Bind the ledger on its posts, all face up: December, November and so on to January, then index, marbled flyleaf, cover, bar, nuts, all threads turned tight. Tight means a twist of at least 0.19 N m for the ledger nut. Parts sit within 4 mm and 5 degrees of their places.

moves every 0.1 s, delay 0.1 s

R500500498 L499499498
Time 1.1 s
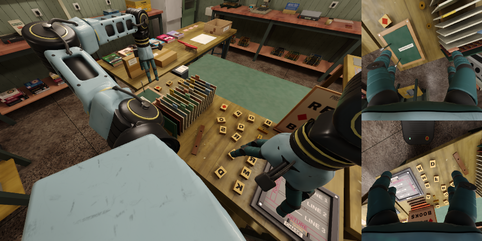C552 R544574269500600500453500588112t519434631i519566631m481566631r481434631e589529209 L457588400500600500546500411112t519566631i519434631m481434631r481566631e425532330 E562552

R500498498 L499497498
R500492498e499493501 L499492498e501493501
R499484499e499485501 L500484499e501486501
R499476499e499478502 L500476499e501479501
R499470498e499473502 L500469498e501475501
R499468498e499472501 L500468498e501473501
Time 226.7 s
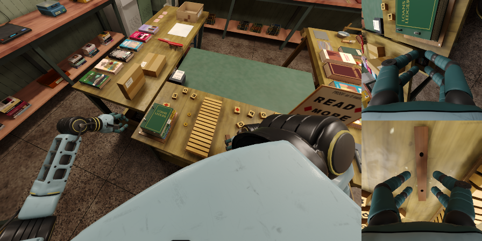C560 R574673305500600500400500503041t519471631i519529631m481529631r481471631e580597232 L423638328533579551486557419011t519513631i519486631m481486631r481514631e403602224 E470560

R500519499
R500517499e494506504
R500515499
R501510499
hold
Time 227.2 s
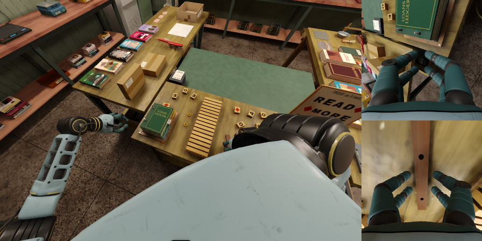C560 R574681305500600500400500503041t519471631i519529631m481529631r481471631e579600233 L423638328533579551486557419011t519513631i519486631m481486631r481514631e403602224 E470560

hold
hold
Rt500505500i500496500m500495500r500505500
hold
Rt500505500i500496500
Rt500505500i500496500m500495500r500505500
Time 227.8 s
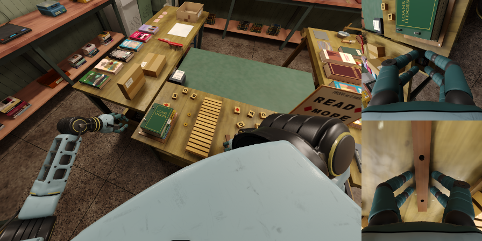C560 R574682305500600500400500503034t519476631i519526631m481525631r481475631e578600234 L423638328533579551486557419011t519513631i519486631m481486631r481514631e403602224 E470560

Rt500505500i500496500m500496500r500504500
Rt500505500i500496500m500496500r500504500
Rt500505500i500496500m500496500r500504500
Rt500505500i500496500m500495500r500504500
Rt500499500i500501500m500501500r500504500
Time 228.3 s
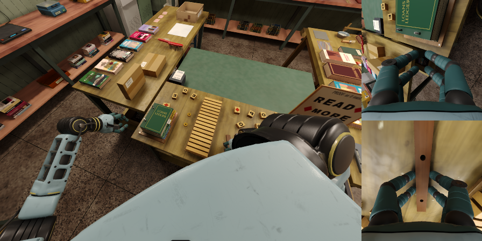C560 R574682305500600500400500503024t519482631i519522631m481520631r481480631e578600234 L423638328533579551486557419011t519513631i519486631m481486631r481514631e403602224 E470560

R500500499t500506498i500490497m500490497r500509497
Rt500518491i500472487m500472487r500527487
Rt500529484i500458475m500458474r500539475
Rt500530483i500457472m500456470r500542471
Rr500541472
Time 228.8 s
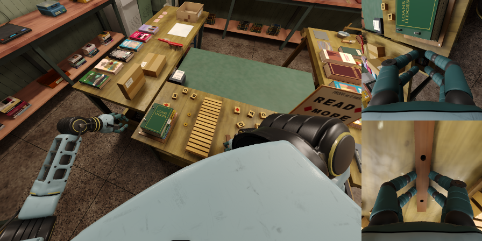C560 R574682305500600500400500503019t519484630i519520630m481519631r481483630e578600234 L423638328533579551486557419011t519513631i519486631m481486631r481514631e403602224 E470560

Rt500528484i500457471
hold
R500498499
R500492500
R501483500500499500500
R503468504500496500500
R505454507500491501500
R508441515501483502500e525486506
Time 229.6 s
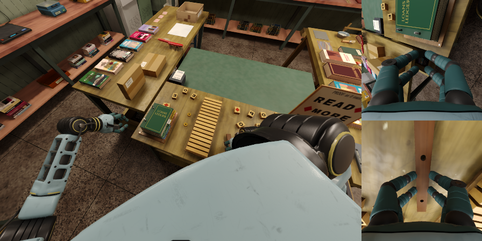C560 R575677306500600500400500502019t519485630i519520630m481519631r481483630e580599233 L423639328533579551486557419011t519513631i519486631m481486631r481514631e403602224 E470560

R512433523501475503500e532484514
R515430531502467503500
R516431537502462504500
R510435543502459504500
R500440547502461504500
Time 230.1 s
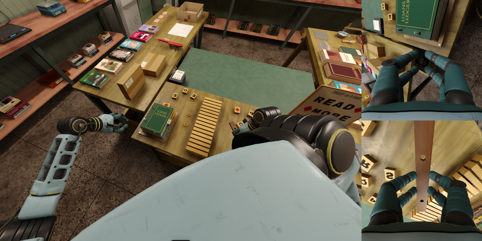C560 R579651316496600502406497467019t519485630i519520630m481519631r481483630e593592239 L423638328533579551486558419011t519513631i519486631m481486631r481514631e403602224 E470560

R479453548502472503500
R457467546
R439485539500500500500
R430497532500510499500e494511566
R426506525500518499500e485514562
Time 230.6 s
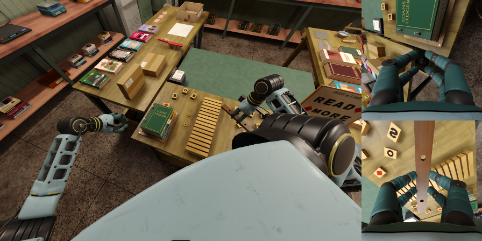C560 R569633335492600501423495436019t519485630i519520630m481519631r481483630e602590264 L423638328533579551486557419011t519513631i519486631m481486631r481514631e403602224 E470560

R424512521500522499500e476517559
R424516518499525499500e467520556
R424518517499527499500e455525550
R423520516499528499500e444530543
R422520515500528499500e435531535
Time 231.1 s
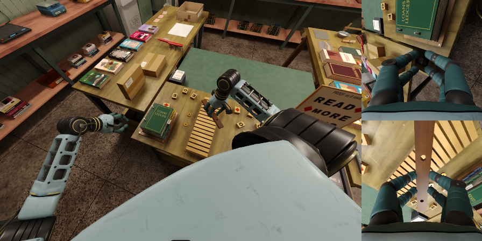C560 R539638344496600501408497462019t519485630i519520630m481519631r481483630e593597289 L423638328533579551486557419011t519513631i519486631m481486631r481514631e403602224 E470560

R421520515500528499500
R421519514500528499500
R426518513500526499500t500527485m500457469
R433517512500523499500
R447513509500518499500
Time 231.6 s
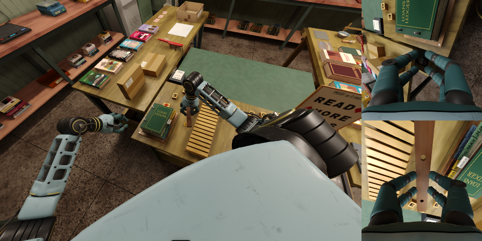C560 R508647351499600500400499501019t519485630i519520630m481519631r481483630e565607302 L423638328533579551486557419011t519513631i519486631m481486631r481514631e403602223 E470560

R462509506500513500500
R478505502500508500500
hold
hold
R500499499501500501500
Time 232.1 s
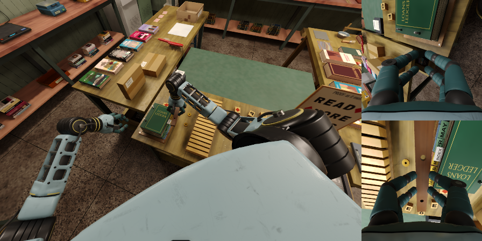C560 R493651354501600499402501520019t519484630i519520630m481519631r481483630e550608305 L423638328533579551486558419011t519513631i519486631m481486631r481514631e404602223 E470560

hold
hold
R500500499
B501503499
B505511495
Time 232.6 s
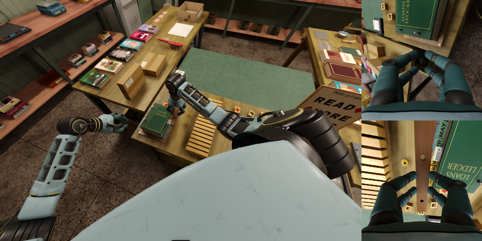C560 R492651354500600500402500520019t519484630i519520630m481519631r481483630e550608305 L423638328533579551486557419011t519513631i519486631m481486631r481514631e403602223 E470560

B512524488
B518536482
B523546478
B527553475
B529557472
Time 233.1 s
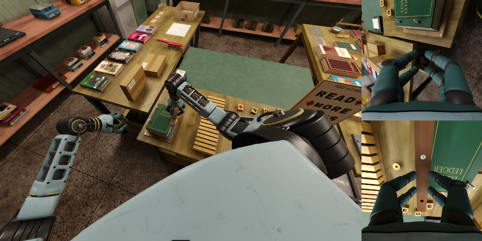C560 R491651354500600500402500520019t519484630i519520630m481519631r481483630e550608306 L422638328533579551486557419011t519513631i519486631m481486631r481514631e405602223 E470560

R502499499 B530558472
B528556473
B526550475
B521542479
B516532484
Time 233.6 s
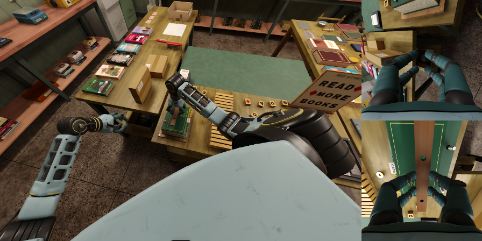C560 R493651354500600500402500520019t519484630i519520630m481519631r481483630e553608305 L424639328533579551486558419011t519513631i519486631m481486631r481514631e407602223 E470560

B510521490
hold
hold
hold
hold
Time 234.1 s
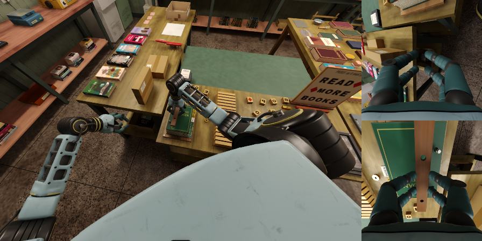C560 R493651354500600500402500520019t519484630i519520630m481519631r481483630e551608304 L424638328533579551486558419011t519513631i519486631m481486631r481514631e404602223 E470560

Rt500527486m500457468
hold
hold
hold
hold
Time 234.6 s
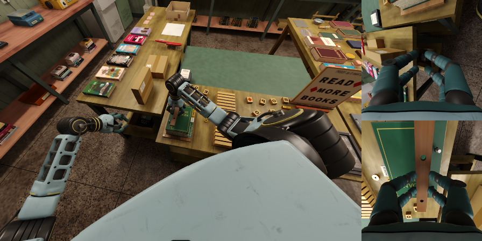C560 R492651354500600500402500520019t519484630i519520630m481518630r481483630e550608305 L423639328533579551486558419011t519513631i519486631m481486631r481514631e404602223 E470560

hold
hold
hold
hold
hold
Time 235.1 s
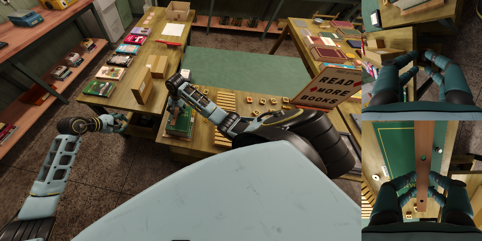C560 R492651354500600500402500520019t519484630i519520630m481518630r481483630e550608305 L423638328533579551486557419011t519513631i519486631m481486631r481514631e403602223 E470560

hold
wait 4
R499499499
R497500499
R495500499
R494500499500499500500
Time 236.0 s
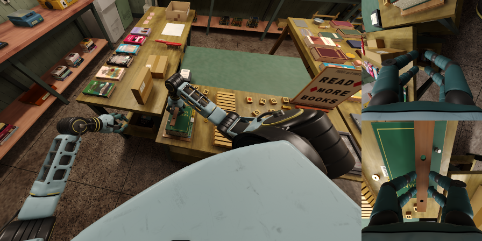C560 R491651354500600500402500520019t519484630i519520630m481518630r481483630e549608305 L423638328533579551486558419011t519513631i519486631m481486631r481514631e403602223 E470560

R494500499
R494500499
R494500499
R493500498
R493500498500499500500
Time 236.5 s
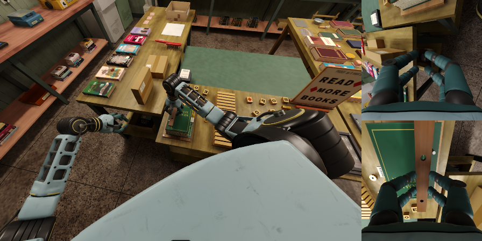C560 R489652354500600500402500519019t519484630i519520630m481518630r481483630e547608305 L423638328533579551486558419011t519513631i519486631m481486631r481514631e403602223 E470560

R493500498t500526487i500457470
R494500499
R494500499
R494500499501499501500
R494500499
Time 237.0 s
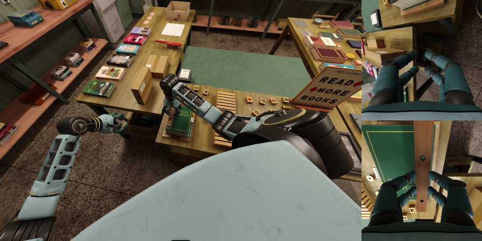C560 R486652354501600500402501518019t519484630i519519630m481518630r481483630e545607306 L423638328533579551486558419011t519513631i519486631m481486631r481514631e403602223 E470560

R495501499
R497503499
R498505499
R500506499
R501507499
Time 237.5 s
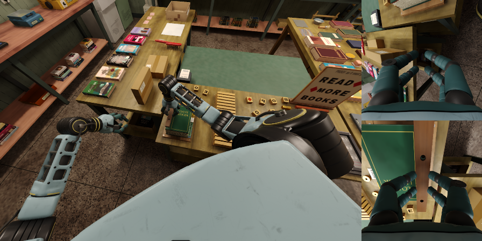C560 R484653354500600500402500517019t519484630i519519630m481518630r481483630e544607306 L423638328533579551486558419011t519513631i519486631m481486631r481514631e403602223 E470560

R501507498
R501507499
R501506499
R501506499
R501506499
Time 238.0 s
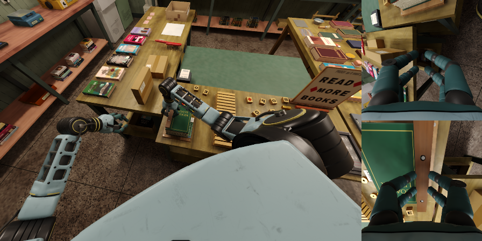C560 R484656354500600501401500517019t519484630i519519630m481518630r481483630e544607305 L423638328533579551486558419011t519513631i519486631m481486631r481514631e403602223 E470560

R501506499
R501506499
R501506499
R501507499
R501505499
